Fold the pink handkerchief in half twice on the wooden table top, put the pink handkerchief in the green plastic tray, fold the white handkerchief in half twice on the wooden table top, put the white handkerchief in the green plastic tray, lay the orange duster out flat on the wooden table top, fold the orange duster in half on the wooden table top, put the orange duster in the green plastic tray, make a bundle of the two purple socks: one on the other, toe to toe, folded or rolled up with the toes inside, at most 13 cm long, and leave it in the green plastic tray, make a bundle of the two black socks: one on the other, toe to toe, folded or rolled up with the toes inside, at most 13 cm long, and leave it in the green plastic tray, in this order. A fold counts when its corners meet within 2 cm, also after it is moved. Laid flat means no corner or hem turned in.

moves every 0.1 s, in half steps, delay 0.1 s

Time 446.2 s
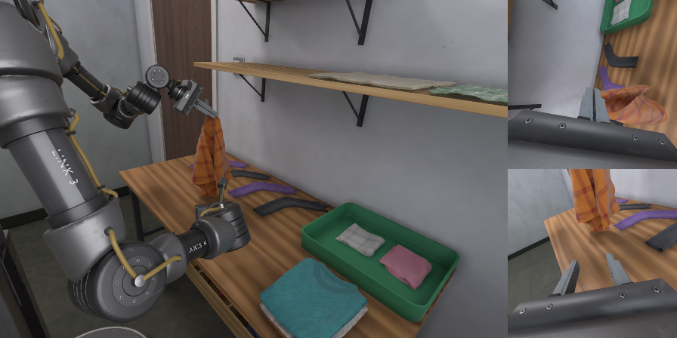C525 R472616430474540588596500528050e456576319 L469556482579557523453580462002e378562502

hold
hold
L500500500
hold
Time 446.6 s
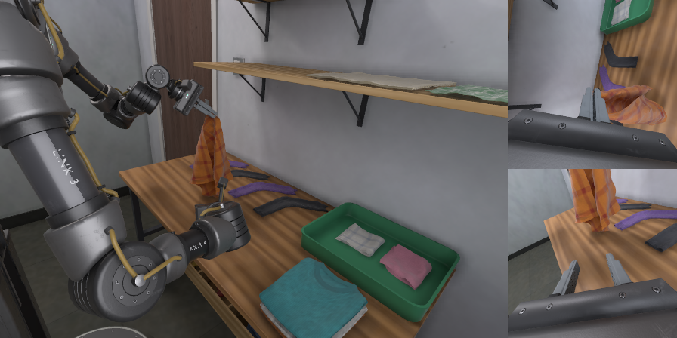C525 R472616430474541588596500528050e456576319 L469556482579557523453580462002e378562502

hold
hold
hold
hold
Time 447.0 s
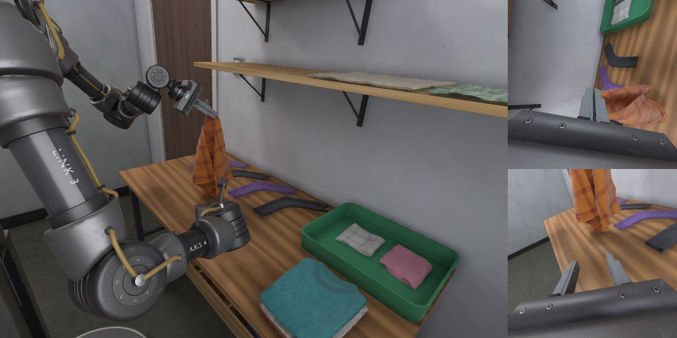C525 R472616431474541588596500528050e456576319 L469556483579557523453580462002e378562502

hold
hold
hold
hold
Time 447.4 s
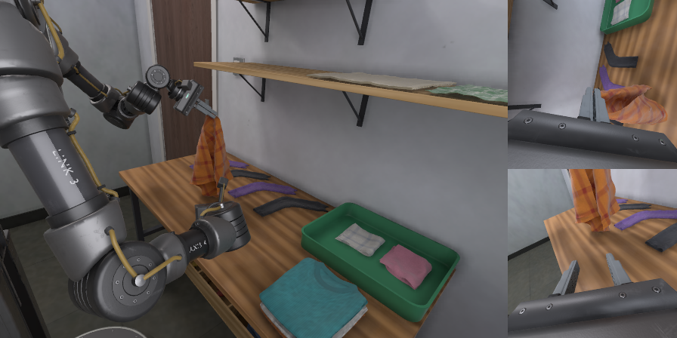C525 R472616430474541588596500528050e456576319 L469556483579557523453580462002e378562502

hold
L498500500506504502500
L498500498510508505500
L498500498512510505500
L498500496512508505500
L498500496512510505500
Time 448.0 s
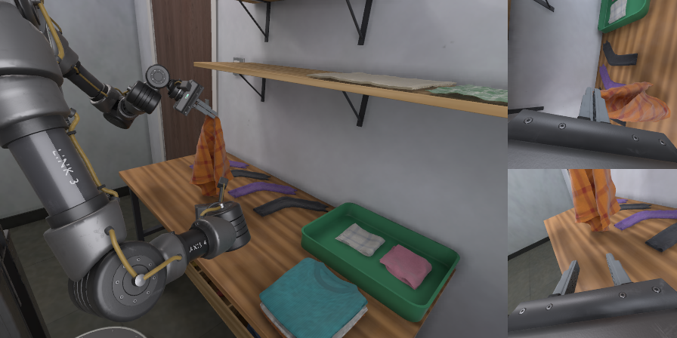C525 R472616431474541588596500528050e456576319 L469556482578558523450581468002e378562502

L498500496514512505500
L497502492516514505500
L498500496518512505500
L496500496520514507500
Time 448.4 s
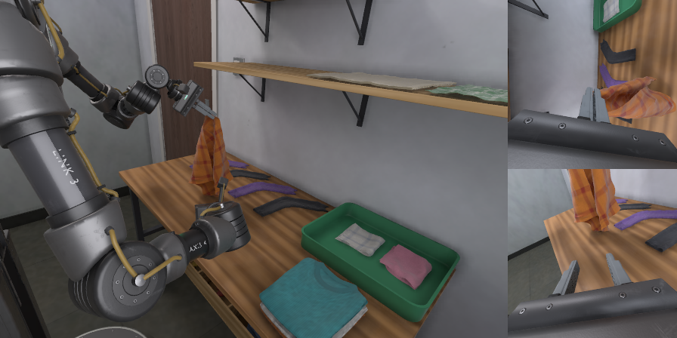C525 R472616430474541588596500528050e456576319 L468557481578558523445581480002e378562503

L496500494519516509500
L496500494521518509500
L496500494523518510500
L496502494525520510500
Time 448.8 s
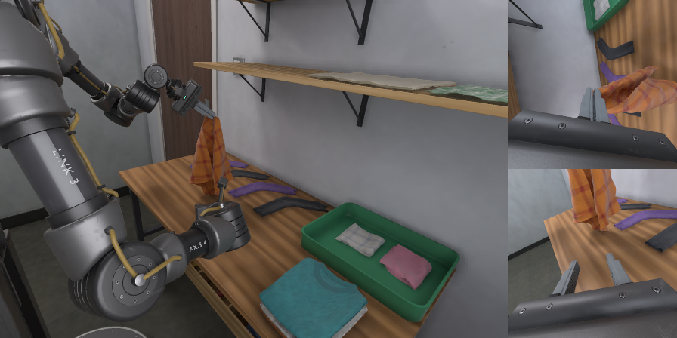C525 R472616431474541588596500528050e456576319 L468557480577560522439580497002e378561504

L496500494525520510500
L497502492525522510500
L496500494525522510500
L497502492525522510500e503492508
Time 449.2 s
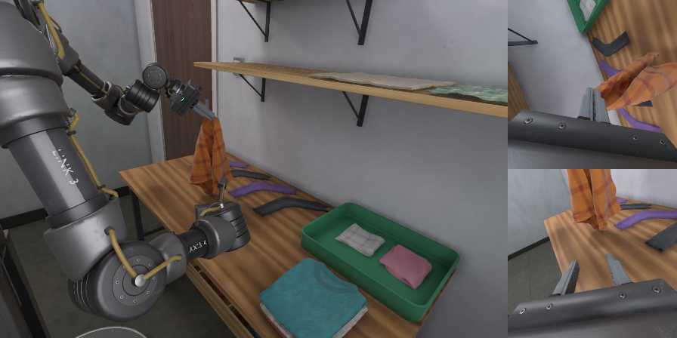C525 R472616430474541588596500528050e456576319 L467557479576561523435574520002e378560506

L497500492525520510500e505486514
L496500494525520510500e503490508
L496500494523520510500
L496500494522520507500
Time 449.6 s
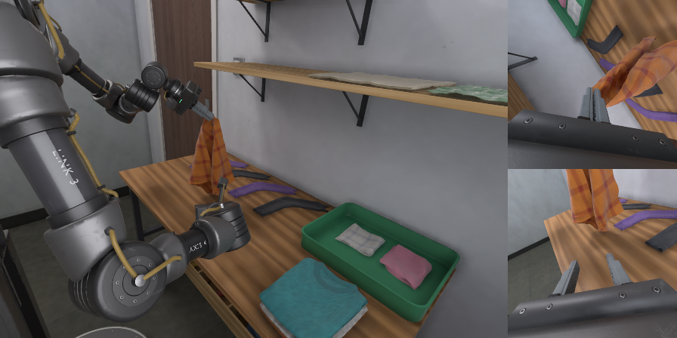C525 R472616430474541588596500528050e456576319 L467557478575562522435563542002e378558507

L496500494520518507500
L498500494520516507500
L498500496518516507500
L498502496516514507500
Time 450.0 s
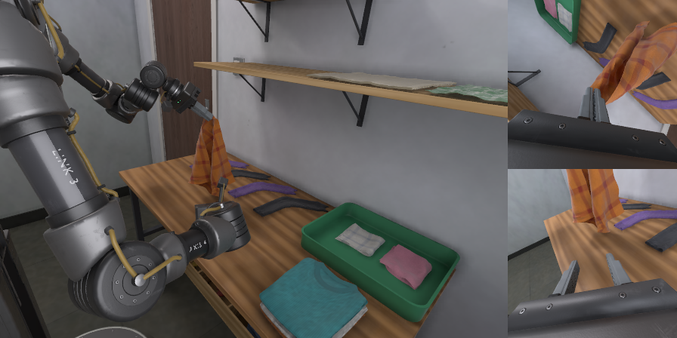C525 R472616430474541588596500528050e456576319 L466557476574563522439551560002e379558507

L496502496514512505500
L498500498514510505500
L498500496512512505500
L498500496512510505500
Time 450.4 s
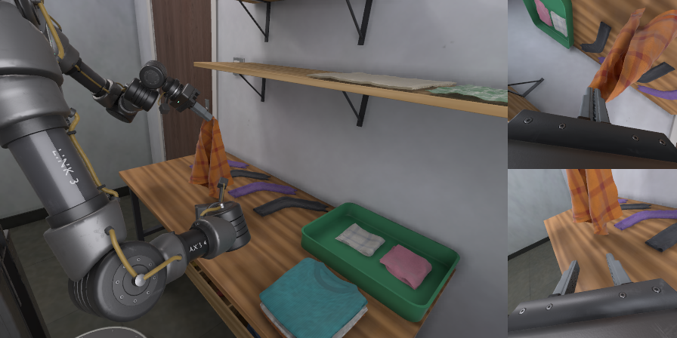C525 R472616430474541588596500528050e456576319 L466558476574564522442543570002e379558507

L498500496510508503500
L500498500506506502500
hold
hold
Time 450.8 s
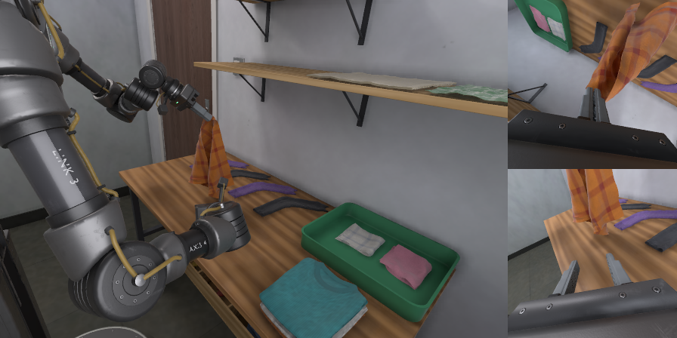C525 R472616430474541588596500528050e456576319 L466558475574564521445538575002e379558507

L500500500
hold
hold
hold
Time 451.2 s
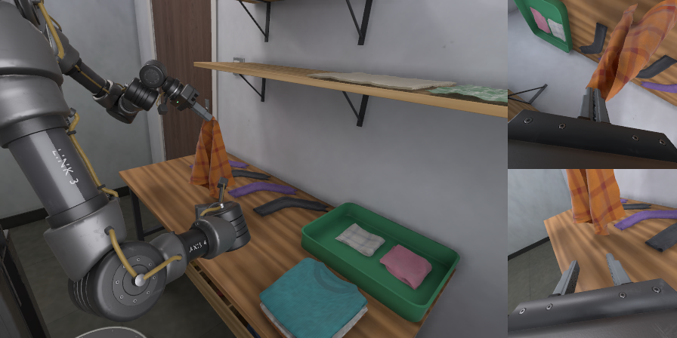C525 R472616430474541588596500528050e456576319 L466558475573564521446538575002e379558506

hold
hold
R508498493498494498500 L498500498
R517498485494490498500 L498500496
R525496480494488498500 L500500494502500500500
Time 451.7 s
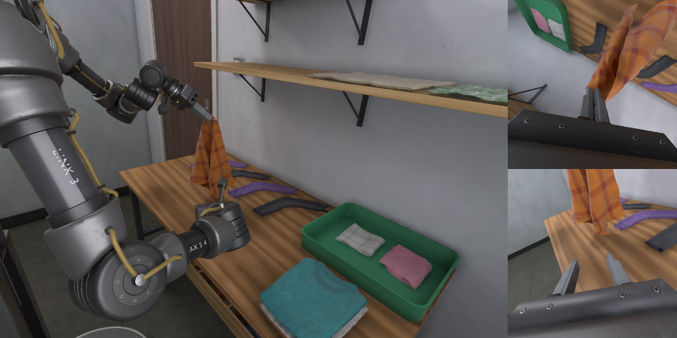C525 R473616430473541587595499530050e459574319 L465558475574564521445538575002e379558507

R525496480494488498500 L502500494e507486510
R529494478492486495500 L501500492e507488508
R529494478492484495500 L499500492
R531494478490482495500 L499500490
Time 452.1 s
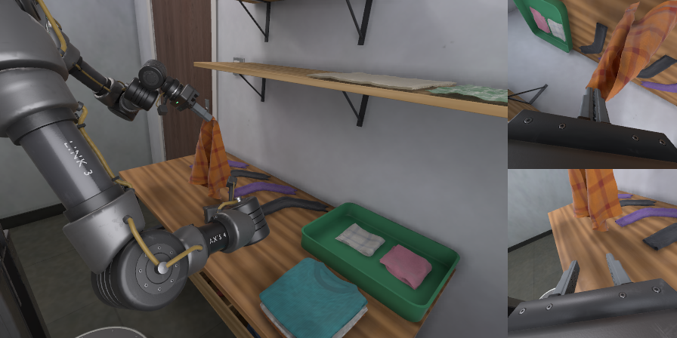C525 R477615426467546583593499537050e465571319 L466558474573564522445537575002e380556508

R533494480490480495500 L501500490
R533494484488478495500 L501500488
R533494490488476495497 L501500486
R528492500488476493500e567450544 L501500484
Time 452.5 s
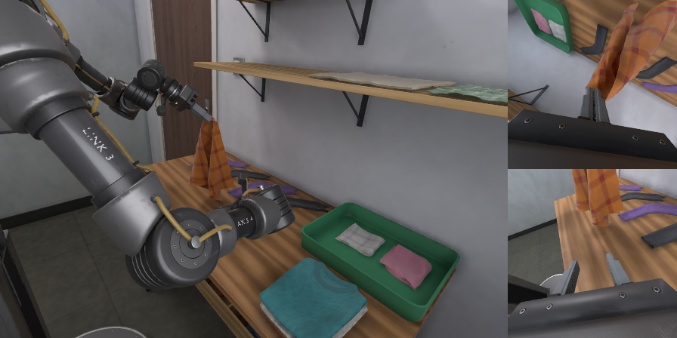C525 R484614422458552574587499550050e477564323 L466558472573564522445537575002e381555509

R523492510489474491500e569442552 L501500484
R527494516487472489500e566438566 L501500482
R529494524487472487500e561436582 L501500480
R532494530487472487500e552432598 L501500478
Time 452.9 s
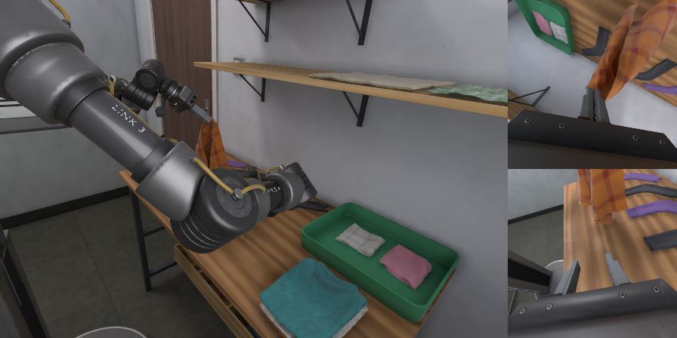C525 R490613423449560561576499565047e490554334 L466558468573564522445537575002e384553509

R534494532489470487500e545426611 L501500478
R536496534489470487500e532422626 L502500476
R534498532487472487500e513420635 L502500476
R528496528487474487500e495428640 L501500478
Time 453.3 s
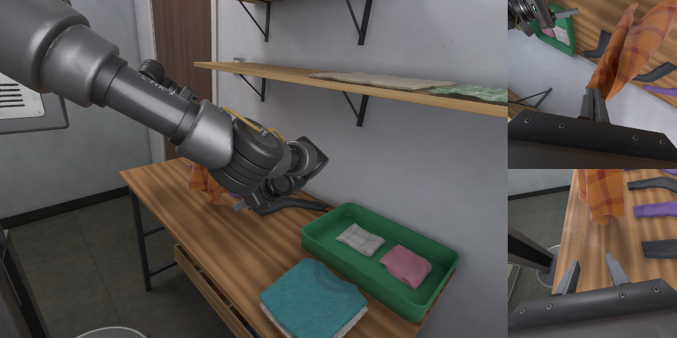C525 R496612429444569545562499579047e499539356 L466558464573564522445537575002e387551509

R525498522489476487497e475440637 L499502480
R521498521491478487497 L499500480
R514496525495480488500 L499498480
R504498528495482490500 L501500482
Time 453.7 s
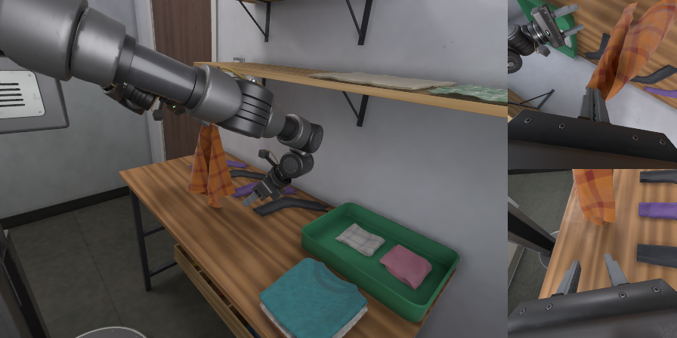C525 R502611435443576531547500588044e495527383 L467558460574564522445537575002e390549508

R494500530497484492500 L501500484
R490500533497486492500 L501500484
R486500535496488494500 L501500486
R484500535496488494500 L501500488
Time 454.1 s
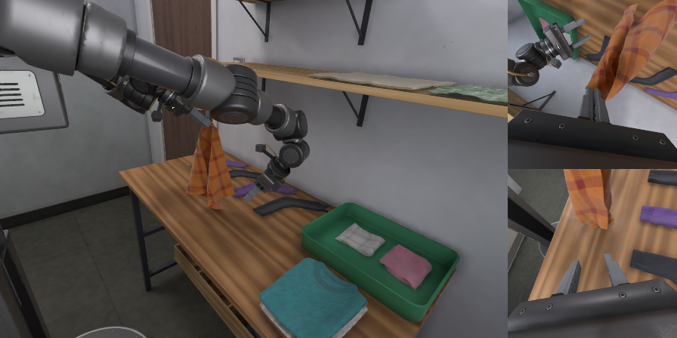C525 R501611441445581522536499593044e490524393 L467558456573564522445537575002e393548507

R484500533498490494500 L501500490
R484500531498490494500 L501500490
R486500527498492496500 L501500490
R489500517
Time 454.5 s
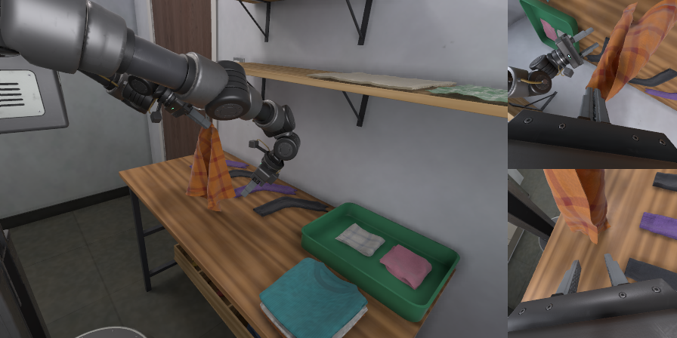C525 R498611448447583516529500596044e485523399 L467558454574564522445537575002e395548506

R496500506500498498500
hold
R500500500
hold
